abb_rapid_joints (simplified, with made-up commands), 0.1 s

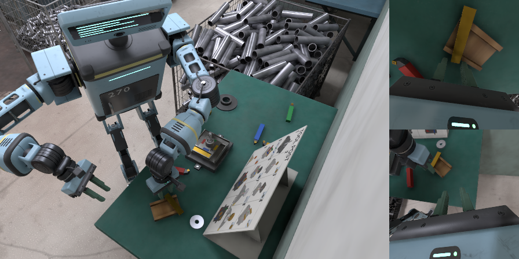R joints 98 73 -71 121 -94 55 2, 502 -259 150, 45 47 -76, 72 -70 0, 28. L joints 113 -3 -103 63 -85 77 76, 538 -61 26, 1 -1 -100, 17 -99 1, 33. Torso joints 426. Base. Camera 1042 -206 1003, -56 31 -76, 49 87 -1
T_ROB_R: MoveAbsJ [97.7,72.9,-71.0,121.3,-93.8,54.8,1.9], v10, fine, tool0;
T_ROB_R: g_MoveTo 27.9;
T_ROB_L: MoveAbsJ [113.3,-3.3,-103.1,63.3,-85.5,77.3,76.2], v10, fine, tool0;
T_ROB_L: g_MoveTo 32.8;
Set_torso [426.5];
Set_base [0.0,0.0,0.0];

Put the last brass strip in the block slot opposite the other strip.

T_ROB_R: MoveAbsJ [97.7,72.8,-70.9,121.2,-93.7,54.8,1.8], v10, fine, tool0;
T_ROB_L: MoveAbsJ [113.1,-3.3,-103.3,63.3,-85.6,77.1,76.3], v20, fine, tool0;
T_ROB_L: g_MoveTo 0.0;
Set_base [-0.2,0.0,0.0];
